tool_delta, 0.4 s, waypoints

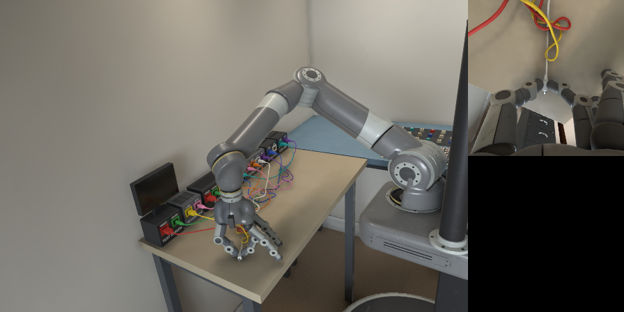R -64 629 781, 0 100 0, 99 0 -12, 5, tips 0 -17 175, 30 108 170, 0 11 176, -30 108 170. Base. Camera 653, -5 40 92, 99 13 0

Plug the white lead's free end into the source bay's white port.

R504551495500499498495t500524489i500491505m500466480r500491506 B500500500
